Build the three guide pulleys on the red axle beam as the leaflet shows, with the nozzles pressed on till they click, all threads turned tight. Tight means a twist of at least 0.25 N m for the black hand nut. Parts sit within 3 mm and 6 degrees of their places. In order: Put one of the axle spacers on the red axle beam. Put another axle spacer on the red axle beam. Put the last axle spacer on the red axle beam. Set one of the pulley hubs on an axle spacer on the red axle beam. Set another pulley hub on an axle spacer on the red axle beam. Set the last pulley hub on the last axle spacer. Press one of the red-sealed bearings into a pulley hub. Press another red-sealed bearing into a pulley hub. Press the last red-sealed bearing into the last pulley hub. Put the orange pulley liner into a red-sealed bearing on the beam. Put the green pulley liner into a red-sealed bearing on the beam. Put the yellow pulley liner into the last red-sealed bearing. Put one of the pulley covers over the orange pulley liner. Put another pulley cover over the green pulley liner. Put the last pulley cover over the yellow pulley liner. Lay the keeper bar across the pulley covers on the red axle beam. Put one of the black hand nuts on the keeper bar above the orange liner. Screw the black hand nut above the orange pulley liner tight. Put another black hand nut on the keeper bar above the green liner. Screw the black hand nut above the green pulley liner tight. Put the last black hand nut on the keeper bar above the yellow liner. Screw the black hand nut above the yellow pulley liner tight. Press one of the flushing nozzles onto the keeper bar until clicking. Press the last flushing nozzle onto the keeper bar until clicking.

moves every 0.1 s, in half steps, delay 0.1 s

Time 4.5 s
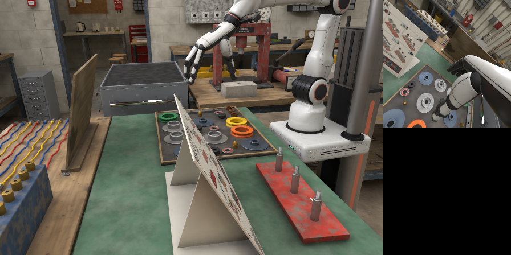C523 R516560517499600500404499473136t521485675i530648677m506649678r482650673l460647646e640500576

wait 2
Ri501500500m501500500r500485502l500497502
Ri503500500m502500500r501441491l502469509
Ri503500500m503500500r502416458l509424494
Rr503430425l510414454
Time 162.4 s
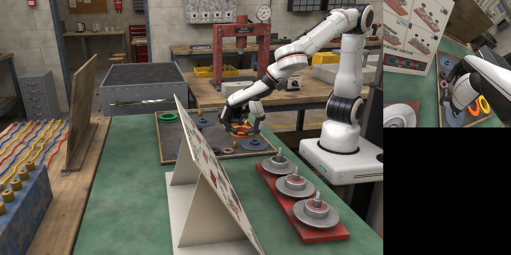C523 R539602482499600500405499532006t525546655i525586657m509562605r486557593l470555584e648515543

Rt500503500i501495500
Rt500503500i500494500
Rt500503500i500495500
Rt500504500i500494500
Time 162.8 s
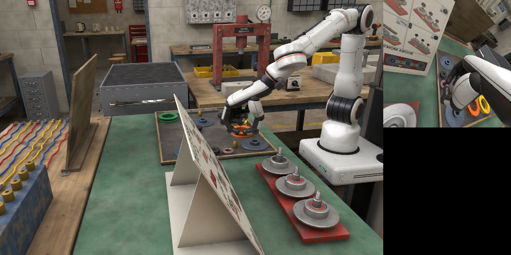C523 R539602482500600500405500532000t525551655i526579657m509562605r486557594l470555584e648515543

R499500504t500497500i499507499
R494510513500506500500t500491500i499513499
R488520521500510500500t499485500i498517499
R485524525500510500500t499484501i498518500
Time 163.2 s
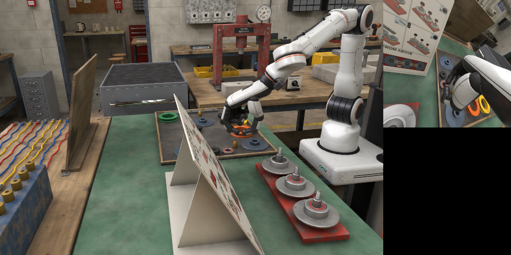C523 R538603483500600500406500534002t525549655i526583656m509562605r486557594l470555584e647515542

R483524524500510500500t499487501i498513501
R483524524500508500500
R485526525500508500500
R488520520
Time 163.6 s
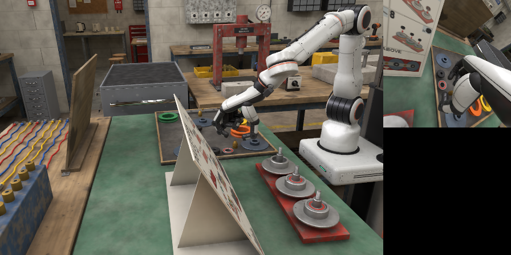C523 R534609488501600500409501540028t523532656i523601657m509562605r486557594l470555584e644515541

R492514512499504502500
R495512509
R498510508
R498508506
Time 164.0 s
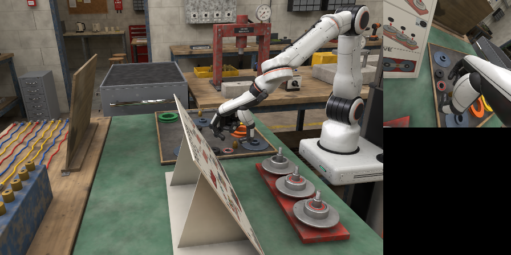C523 R532613491500600500410500543029t523531656i523602657m509562605r486557594l470555584e643516540

hold
R501502502
hold
hold
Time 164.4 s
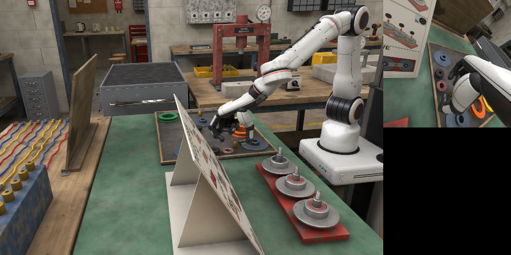C523 R532614492500600500410500544029t523531656i523602657m509562605r486557594l470555584e642516540

hold
hold
R492510500t500501500i500499500
R484524499t500503499i500497499m500500499r500500499l500501499
R487534502t500501499i500499499m500500501r500500501l500501500
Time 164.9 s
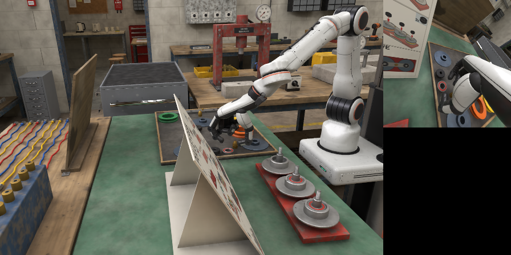C523 R531616491500600500410500543028t523532656i523601657m509562605r486557593l470555584e642516539

R495534503t500502500i500498500m500500499r500500499l500500499
R501526502t500500499i500499500m500500501r500500501l501500501
R502516501t500501500i501497499m500500499r500500499l501500500
R502506501i500500499m500500501r500500501l500500501
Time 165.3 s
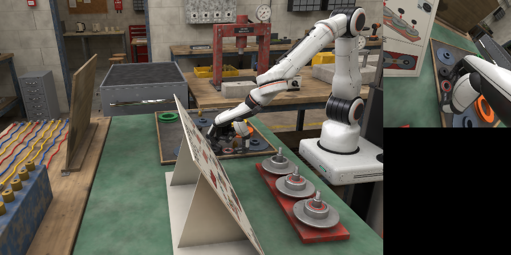C523 R529623491500600500410500544025t523533655i523599657m509562605r486557593l470556584e638517537

Ri500501500
Rt501504500i500498501
Rt501506500i500496501
Ri500495500l501500500
Rt500499500i500499500
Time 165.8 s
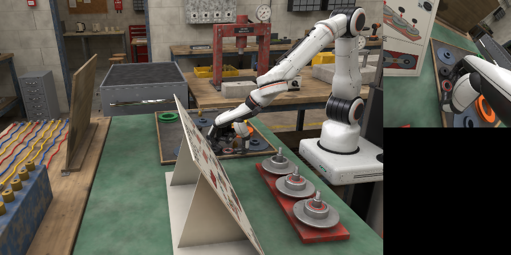C523 R529623491500600500410500544021t524537655i524597657m509562606r486557594l469556585e638517537

Rt500502499i501496498m500500498r500500498l501500499
Rt500506498i501493497m500499495r500500496l500500496
R501500502t501509497i502490496r500500496l501500496
Ri501492497m500500495r500500496l501501496
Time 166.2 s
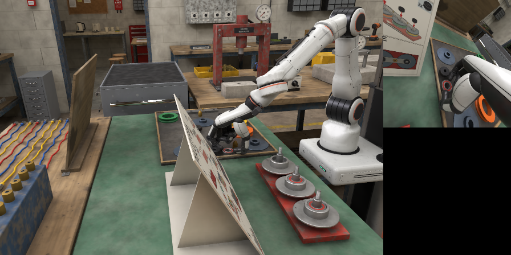C523 R529623491500600500410500544019t524538654i524595656m509561602r486557591l470556582e638517537

Rt501510497i501491497m500500495r500500496l501501496
Rr500500496
Rm500500496r500501496l500501497
R499496502m500500496r500501496l500501497
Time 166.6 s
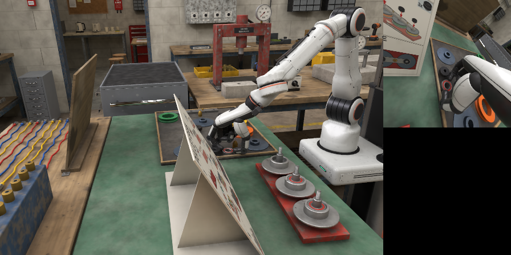C523 R529623491500600500410500544018t524538654i524594656m509561597r486557586l470557578e638517537

R499480502
R502458501m500500496r499501496l500501497
R510432493500496500500
R519416483500490500500t501510497i501491497m500501497r499502498l500501498
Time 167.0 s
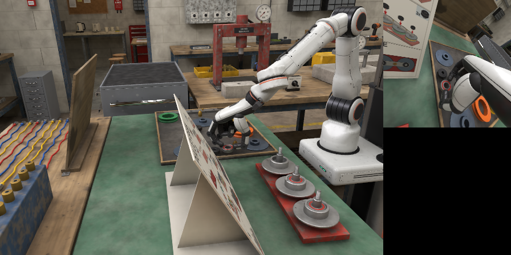C523 R530617491500600500410500543018t524539654i524594656m509561592r486558582l469558574e639517538

R539422465500482500500
R557438446500474500500m500502498r500502499l500501499
R569450434501468498500
R572456431501466498500r500502499
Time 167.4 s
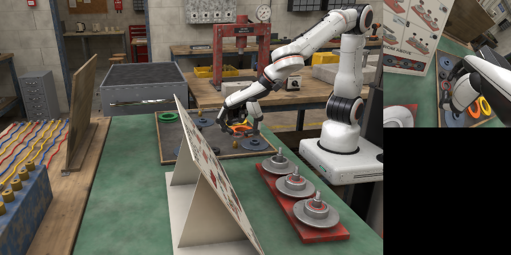C523 R539602481499600500404499529018t524539655i524594657m509563589r486560580l469559573e648515543

R569464434499468498500
R566472436499468498500
R559478440499472498500
R551482446499476498500
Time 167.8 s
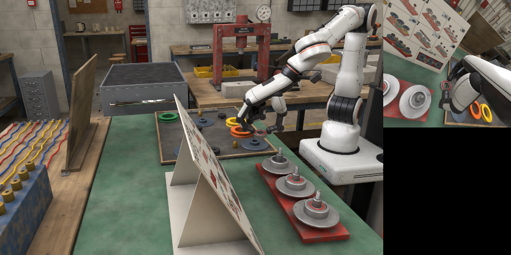C523 R554595467499600501400499505018t524539655i524594657m509564589r486561580l469560572e653514547

R542490456499480498500
R535496466496484499500
R526504474496488499500
R520510481499492498500
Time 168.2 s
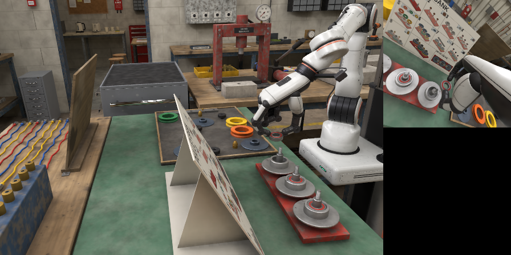C523 R562593457499600500400499491018t524539655i524594657m509564589r486561580l469560572e655514548

R513514489499494498500
R507512496
R502508501
R499506502
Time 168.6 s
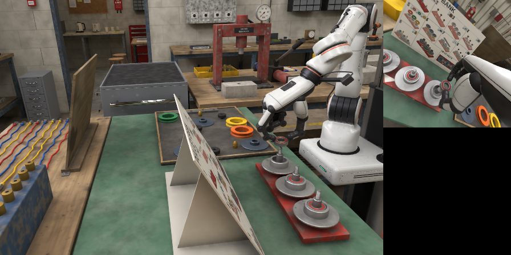C523 R565596455500600500401500488018t524539655i524594657m509564589r486561580l469560572e655514548

R501504502
R501500502
hold
hold
hold
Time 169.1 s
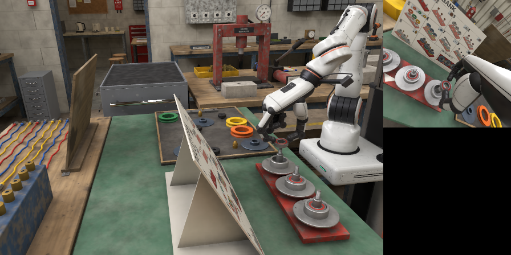C523 R565597455500600500401500488018t524539655i524594657m509564589r486561580l469560572e655514548

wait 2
R501516504492500500500
R502532509485500500500
R502536509489500501500
R501530504
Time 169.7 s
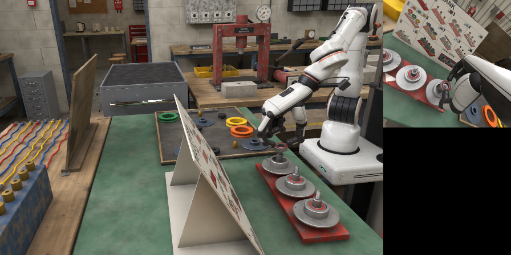C523 R565602455500600494401500487018t524539655i524594657m509564589r486561580l469560572e656514549

R501524502
R501516502
hold
R499502502
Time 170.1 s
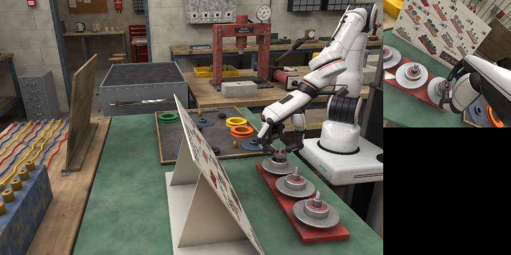C523 R565607455500600493401499487018t524539655i524594657m509564589r486561580l469560572e656514549

hold
hold
R501508502
R501518502
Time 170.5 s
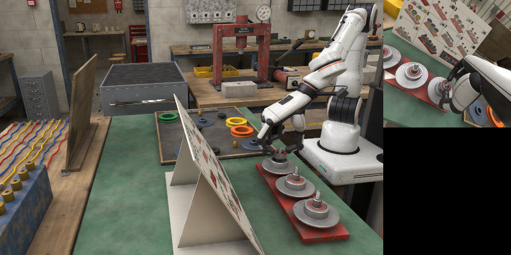C523 R565607455500600493401499488018t524539655i524594657m509564589r486561580l469560572e655514549

R499520502
R499514502
R499510502
R499510502
